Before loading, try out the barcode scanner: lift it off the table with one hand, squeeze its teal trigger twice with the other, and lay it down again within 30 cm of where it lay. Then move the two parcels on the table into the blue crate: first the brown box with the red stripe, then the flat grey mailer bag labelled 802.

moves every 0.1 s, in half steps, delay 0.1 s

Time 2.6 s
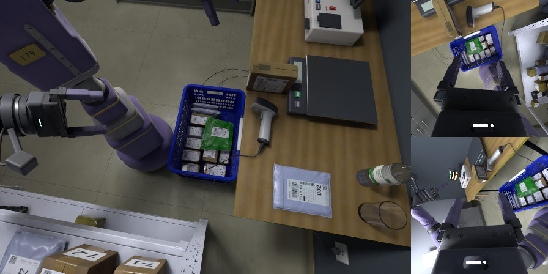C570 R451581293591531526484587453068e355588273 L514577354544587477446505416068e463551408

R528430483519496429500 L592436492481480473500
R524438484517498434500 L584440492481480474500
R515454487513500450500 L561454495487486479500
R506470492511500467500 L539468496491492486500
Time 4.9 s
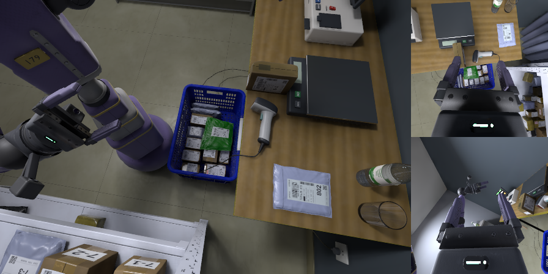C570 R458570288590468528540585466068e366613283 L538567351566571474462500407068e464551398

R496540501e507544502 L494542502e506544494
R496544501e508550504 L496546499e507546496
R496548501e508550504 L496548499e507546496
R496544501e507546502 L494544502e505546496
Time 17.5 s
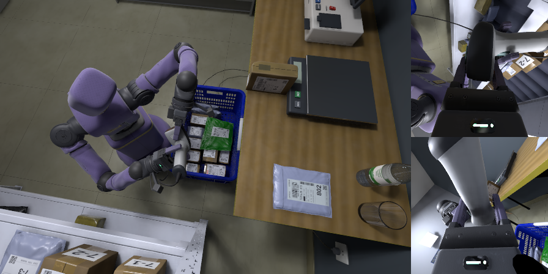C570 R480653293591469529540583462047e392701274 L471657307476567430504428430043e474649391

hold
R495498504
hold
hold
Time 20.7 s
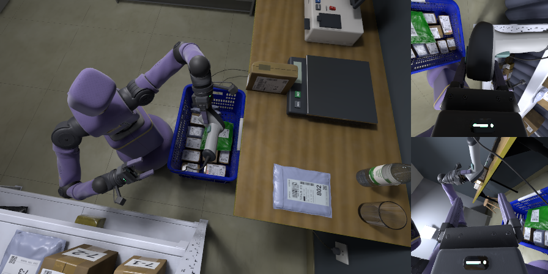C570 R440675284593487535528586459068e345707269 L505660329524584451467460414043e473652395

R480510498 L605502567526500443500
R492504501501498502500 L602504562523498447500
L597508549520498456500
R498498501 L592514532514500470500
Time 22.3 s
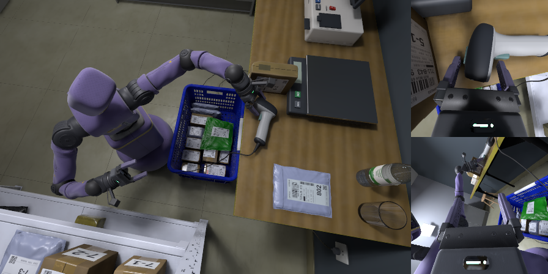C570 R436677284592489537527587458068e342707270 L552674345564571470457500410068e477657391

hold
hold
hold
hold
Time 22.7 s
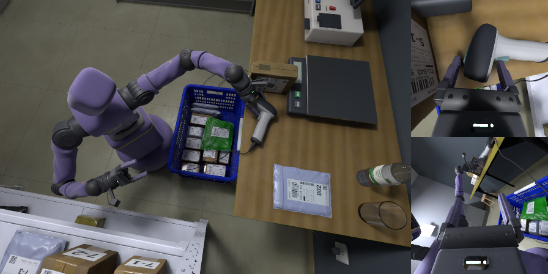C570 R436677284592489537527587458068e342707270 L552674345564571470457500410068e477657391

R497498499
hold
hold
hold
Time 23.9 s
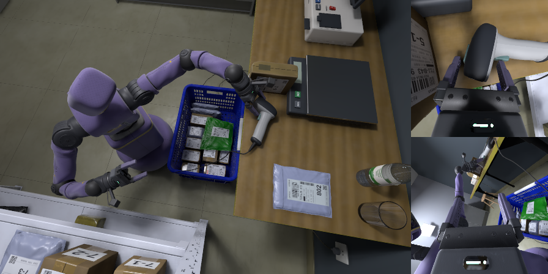C570 R436677284592489537527587458068e342707270 L550672345564571470457500410068e477658392

L461454515497502490500
L464450512490506482500
L474446504484510469500
L480444498476512457500
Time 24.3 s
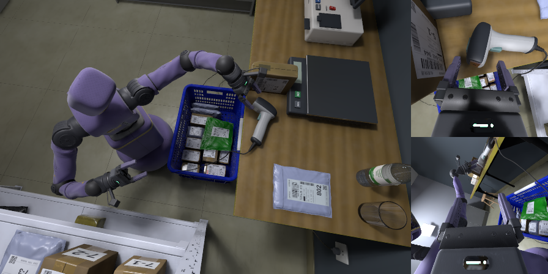C570 R436677284592489537527587458068e343707270 L544662348570561463454500411068e478670394

L481444500472512450500e511600467
L479442513472508450500
L474440529473504456500
L472448551479498473500
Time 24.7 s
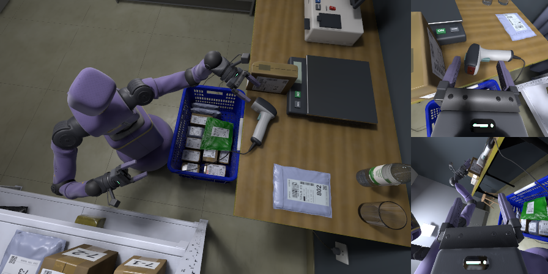C570 R436677284592489537527587458068e342707270 L540650349582525449447500415068e479689388

L475458567487490493500
L483476571499482517500
L490492568509476535500
L497500562516474545500
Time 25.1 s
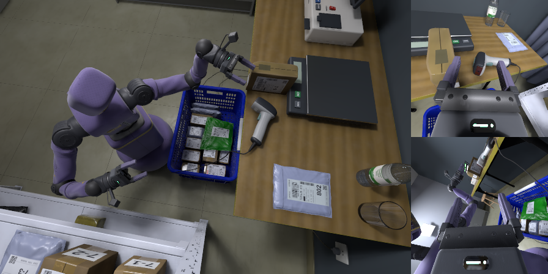C570 R436677284592489537527587458068e342707270 L535643363586524455455494411068e479683392

L502506554521474548500
L504510545523476547500
L503510537520478544500
L502506527517482532500
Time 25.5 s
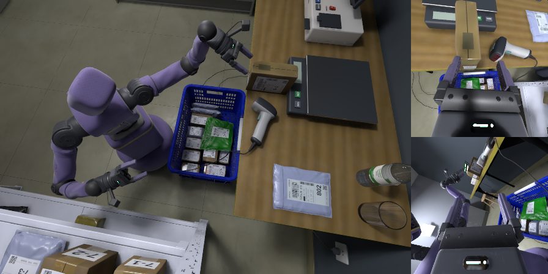C570 R436677284592489537527587458068e343707270 L537645374577559478475497403068e475664397

L499502517510488520500
L499500509505494509500
hold
hold
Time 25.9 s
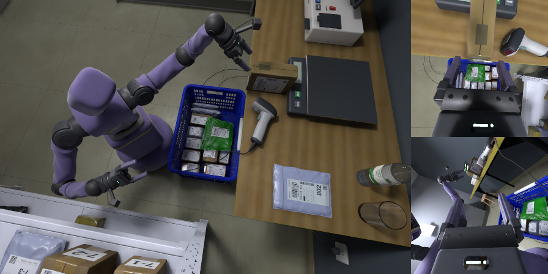C570 R436677284592489537527587458068e343707270 L537646378570571488483500401068e474658397

hold
hold
hold
L497498499
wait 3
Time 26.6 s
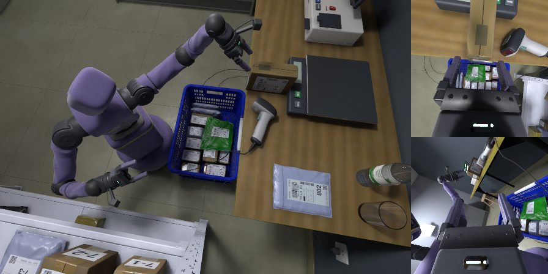C570 R436677284592489537527587458068e342707270 L537646377570570488483501401068e474658397

L506508500
L518520496
L532534494
L542542493
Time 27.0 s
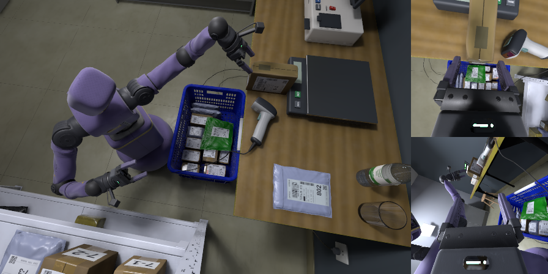C570 R436677284592489537527587458068e342707270 L542651376570571488483500401068e475660396

L542542493498500501500
L534538494
L522526497
L512514498
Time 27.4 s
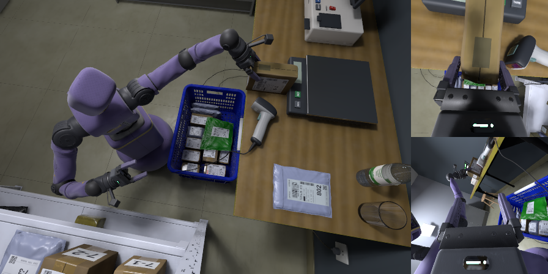C570 R436677284592490537527587458068e342707270 L550659375569571488483500401068e476661395

hold
L498500501
L496498501500500500492
hold
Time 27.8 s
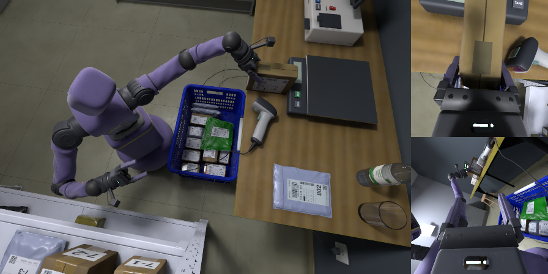C570 R436677284592489537527587458068e342707270 L551660375569571488483500401068e476661395

hold
L496500501502500499492
hold
L496500501500500500492
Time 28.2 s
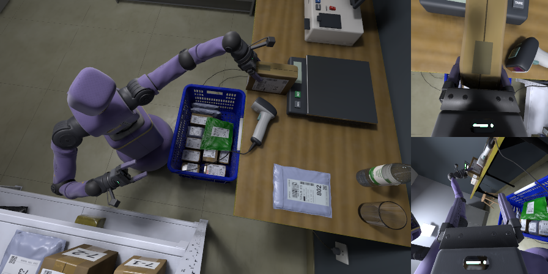C570 R436677284592489537527587458068e342707270 L551660375570571488483500401057e476661395

hold
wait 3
L492488501
L486476502499500498500
L476458503493500492500
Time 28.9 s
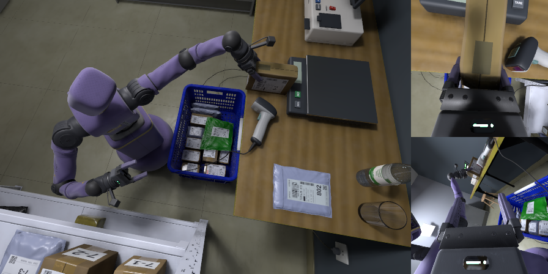C570 R436677284592490537527587458068e342707270 L550658375569571488483500401056e476660395

L467446502487500485500
L462450499475502474500
L460458498463502463500
L460464494456504460500
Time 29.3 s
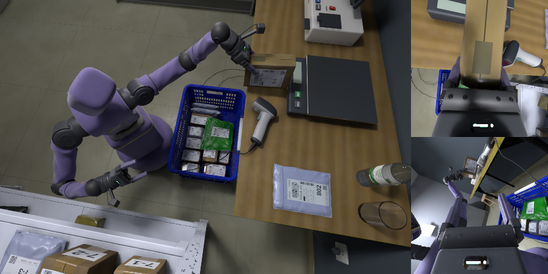C570 R436677284592489537527587458068e342707270 L544649375579558478481488402056e476665396

L462466487451506459500
L464464480449508459500e507576468
L469464474448510462500
L476464464447514464500
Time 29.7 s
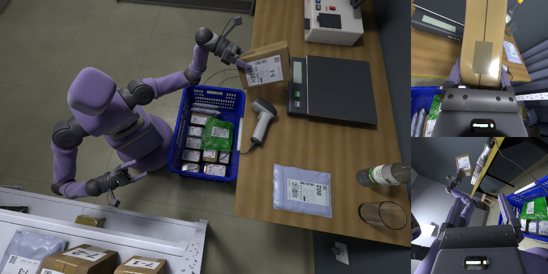C570 R436677284592490537527587458068e342707270 L535641371589515457467457416057e479687389

L484464449447518466500
L491466432447522473500
L497468417450524480500
L506474408455524489500
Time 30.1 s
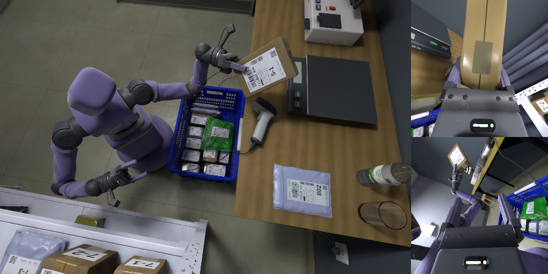C570 R436677284592490537527587458068e342707270 L534634356581478446445437444057e479697377

L512482400461524498500
L515490396469522508500
L517496396476518516500
L519502395480514523500
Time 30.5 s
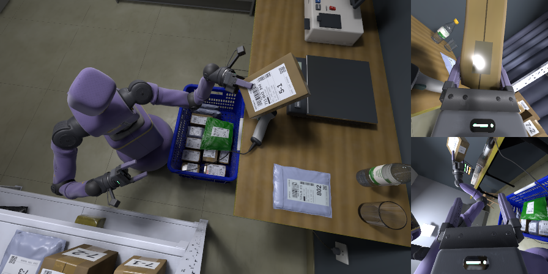C570 R436677284592489537527587458068e342707270 L538632333574467441443423471056e481698364

L517508396484512528500
L515512395488508535500
L511516396492504540500
L507520395493502544500
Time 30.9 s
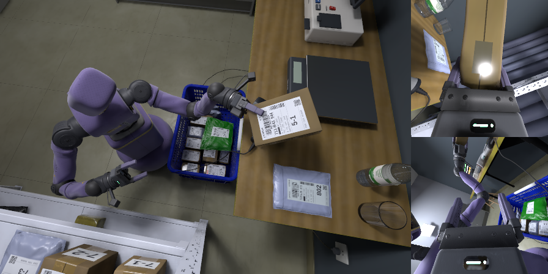C570 R436677284592489537527587458068e342707270 L542634309577482439465408482056e481692347

R498498501 L502526394495500550500
L494530397498496553500
L487532401501494556500
L482534409502492558500
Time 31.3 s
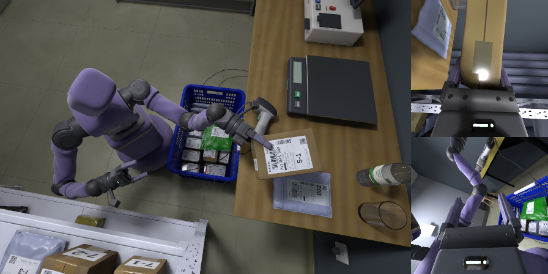C570 R436677283592489537527587458068e342707270 L542641286580514442506401484056e476679330

L477532421504490553500
L478524444504492539500
L483516466503494524500
L491510486502496512500
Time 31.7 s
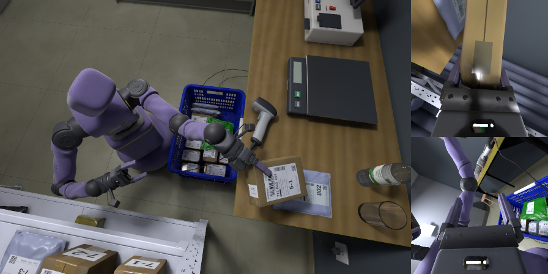C570 R436677283592489537527587459068e342707270 L539647272575541448538409482056e470665324

L496502499
hold
hold
L497508505
L499520504499502498500
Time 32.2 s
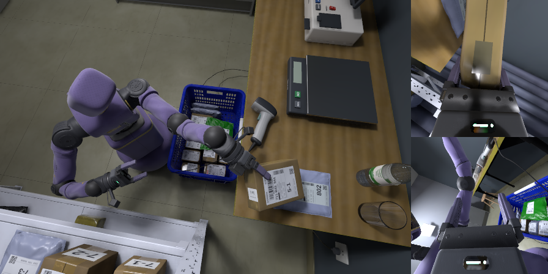C570 R436677283592489537527587458068e342707270 L538648272574542448539410483056e470665323

L501532502
L501540502
L499538503
L499530503
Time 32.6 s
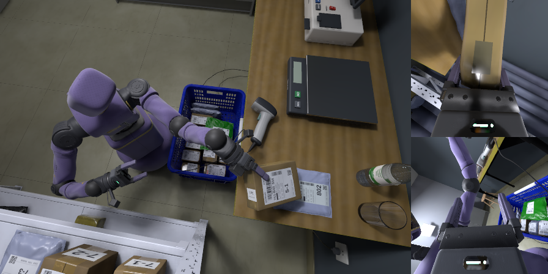C570 R436677283592489537527587459068e342707270 L539656272574542448539410482057e471673323

L499522503
L498518501
L499506503
hold
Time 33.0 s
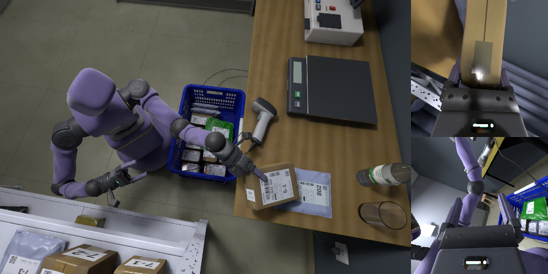C570 R436677283592489537527587459068e343707270 L539659272575540447537409483056e470677323

hold
L495504504
L489504504
L478504505502502506500
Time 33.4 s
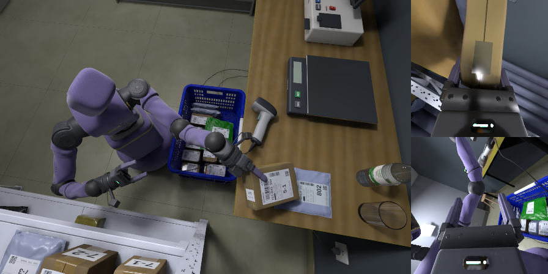C570 R436677283592489537527587459068e343707270 L539659272575539447536408483056e470678323

L463504508502504506500
L451504511502504506500
L449504510502504506500
L452504509502506506500
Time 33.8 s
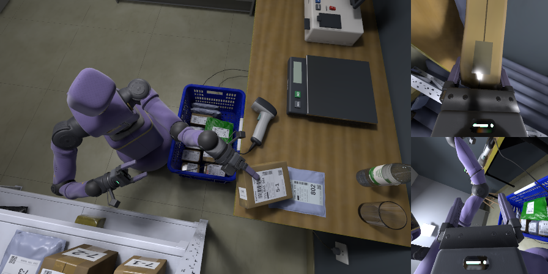C570 R436677283592489537527587459068e342707270 L531659274575539446535408483057e468685322

L463504508
L475504506
L486504502502502506500
hold
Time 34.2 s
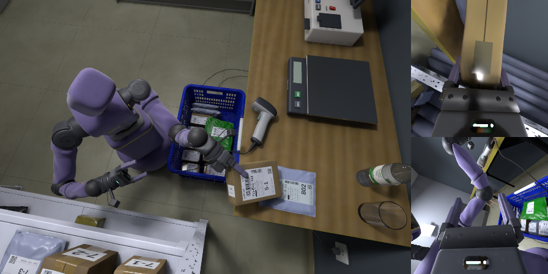C570 R436677283592489537527587458068e342707270 L525660275574538444534408483057e466688322

L496502501
hold
L494502502
L490502503
L482504504502502508500
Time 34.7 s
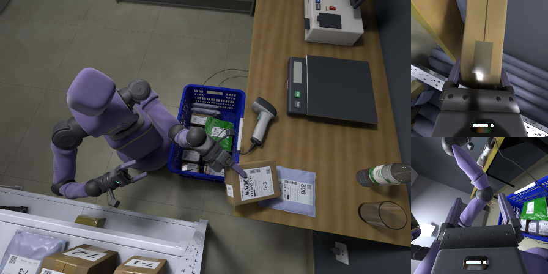C570 R436677283592489537527587459068e342707270 L524660275574538444534408483057e466688322

L470506505502504508500
L458508507
L452510507502506508500
L452512507502506508500
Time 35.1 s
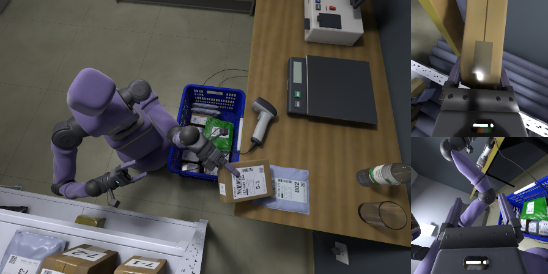C570 R436677283592489537527587459068e343707270 L516660276573536442533407483057e463692321

L452512509502506508500
L452510509
L452510509502504508500
L451512509502506506500
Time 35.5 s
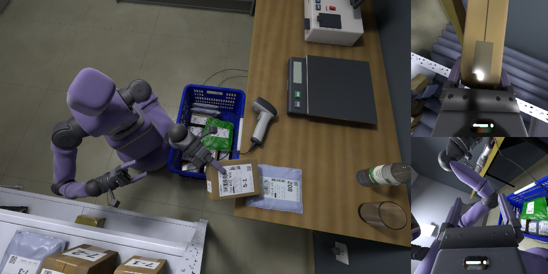C570 R436677283592489537527587459068e343707270 L506661278572534440530406483057e460697321

L451512509502506508500
L457508510502504508500
L464498507504504507500
L473482507504504505500
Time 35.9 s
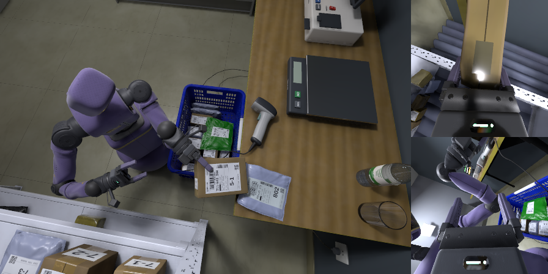C570 R436677283592489537527587459068e343707270 L496662280570534437529406482057e457700320

L485464505
L493452504
L497458503
L499472503497500497500
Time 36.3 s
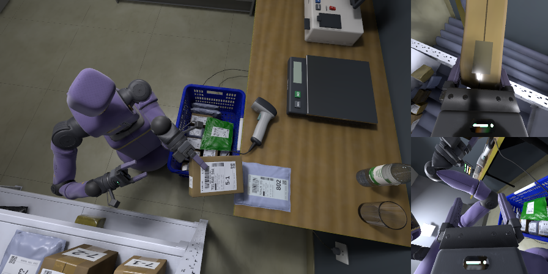C570 R436677283592489537527587459068e342707270 L494654280569536437532407481057e458691316

L499484503
hold
hold
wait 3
L501496504
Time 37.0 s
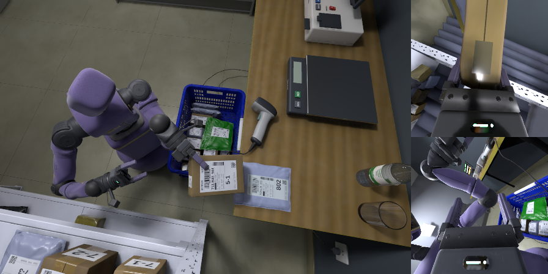C570 R436677283592489537527587459068e342707270 L494653280569535437531407482057e458690316

hold
hold
hold
L512502498499498498500
L528506495499496498500e512508511
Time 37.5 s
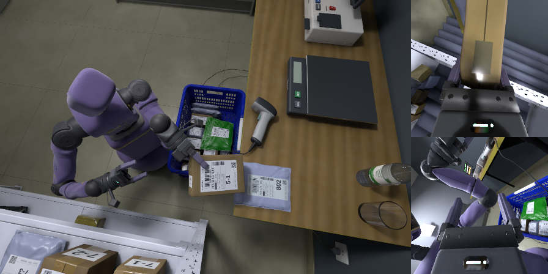C570 R436677283592489537527587459068e342707270 L495652280569535437531407482057e458691316

L541512491499494498500
L547516489499492498500
L537522492499494498500
L522524497499496498500
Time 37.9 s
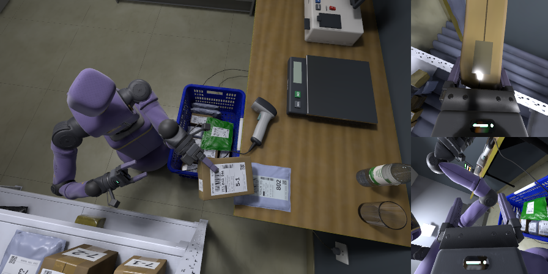C570 R436677283592489537527587459068e342707270 L503656278572535440531407483057e460692318

L509524501
L501522504
L499514503
L499510503
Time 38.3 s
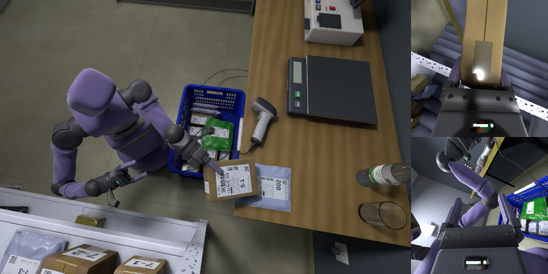C570 R436677283592489537527587458068e342707270 L506661277574533441530406484056e460698320

hold
L498504501
L489504504
L477506507501502504500
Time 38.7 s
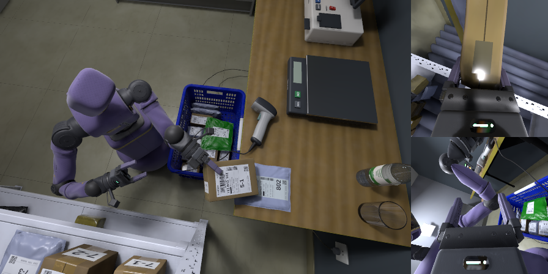C570 R436677283592489537527587459068e343707270 L506662277574532441528405485056e459699321

L465504509501504504500
L459498511501506504500
L467484508
L478470505501502502500
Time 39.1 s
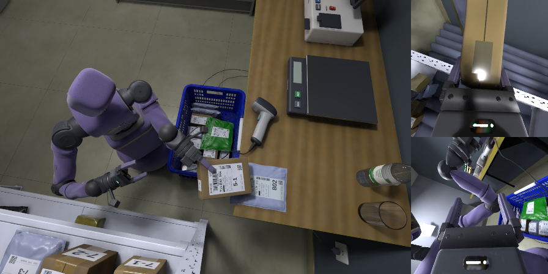C570 R436677283592489537527587459068e343707270 L499662279573531439527405484057e457700320

L489464504500502500500
L495470504
L499482503
hold
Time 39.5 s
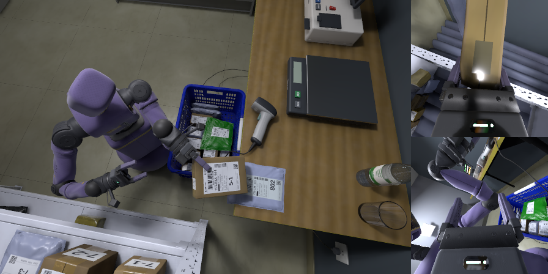C570 R436677283592489537527587459068e342707270 L497656279572533438529406483056e458694317

hold
hold
L502490520502492493500
L504482541508484485500e519498515
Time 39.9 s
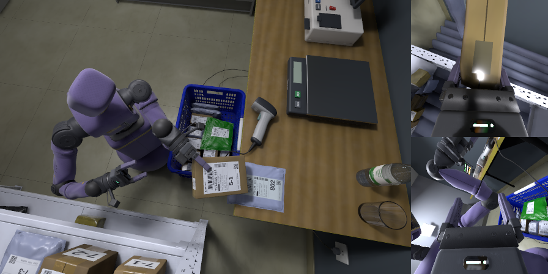C570 R436677283592489537527587459068e342707270 L497655281574532441527405483057e458694318

L509474567516474476500e529496520
L514466590521462468500e522496516
L517464606525456465500e512502511
L515468613526454464500e508512512
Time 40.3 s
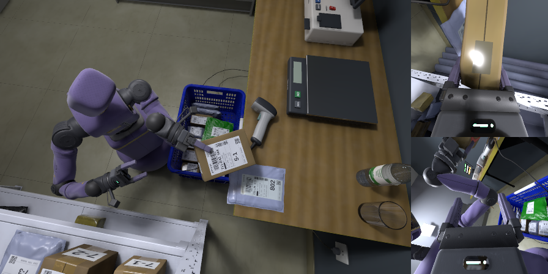C570 R436677283592489537527587459068e343707270 L500649299592521467512404474057e463693321

L514474617528452464500e506524519
L515480619529450466500e503536524
L513490622528450468500e497548530
L512500622529450472500e496558541
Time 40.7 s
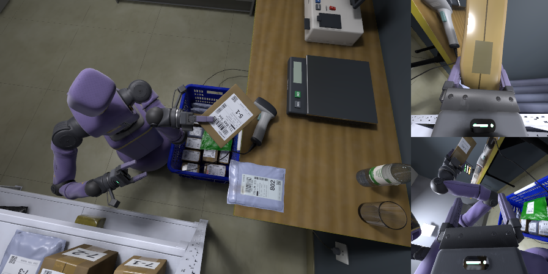C570 R436677283592489537527587459068e343707270 L504645325600498506501410456057e464700326

L509510621528450474500e504564566
L508520617526452477500e509568594
L507528613523454480500e499568609
L505538610522456483500e483564617
